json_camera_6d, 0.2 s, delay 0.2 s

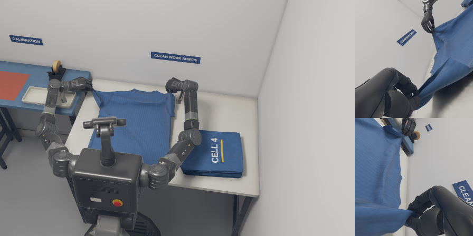R -36 -165 2140, -4 24 97, -88 -47 8, 0, tips 18 42 123, 25 56 126, 5 53 126, -13 47 121, -28 49 110. L -549 -177 2176, 39 22 89, -84 48 25, 0, tips 17 -47 121, 21 -59 126, 4 -54 124, -12 -51 122, -28 -53 109. Base. Camera 2444, 4 -65 -76
{"right": {"position": [-0.036, -0.165, 2.140], "rotation": [-0.472, 0.851, -0.230, -0.881, -0.467, 0.077], "gripper": 0.000, "thumb": [0.018, 0.042, 0.123], "index": [0.025, 0.056, 0.126], "middle": [0.005, 0.053, 0.126], "ring": [-0.013, 0.047, 0.121], "little": [-0.028, 0.049, 0.110]}, "left": {"position": [-0.549, -0.177, 2.176], "rotation": [0.374, 0.847, -0.378, -0.839, 0.482, 0.250], "gripper": 0.000, "thumb": [0.017, -0.047, 0.121], "index": [0.021, -0.059, 0.126], "middle": [0.004, -0.054, 0.124], "ring": [-0.012, -0.051, 0.122], "little": [-0.028, -0.053, 0.109]}, "base": [0.000, 0.000, 0.000]}

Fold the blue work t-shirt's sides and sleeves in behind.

{"right": {"position": [-0.086, -0.177, 2.138], "rotation": [-0.469, 0.856, -0.219, -0.880, -0.430, 0.201], "gripper": 0.000, "thumb": [0.019, 0.068, 0.110], "index": [0.020, 0.038, 0.118], "middle": [0.005, 0.041, 0.121], "ring": [-0.013, 0.047, 0.121], "little": [-0.028, 0.049, 0.110]}, "left": {"position": [-0.549, -0.177, 2.176], "rotation": [0.374, 0.847, -0.378, -0.840, 0.482, 0.250], "gripper": 0.000, "thumb": [0.018, -0.068, 0.110], "index": [0.020, -0.040, 0.118], "middle": [0.004, -0.049, 0.121], "ring": [-0.012, -0.051, 0.122], "little": [-0.028, -0.053, 0.109]}, "base": [0.000, 0.000, 0.000]}
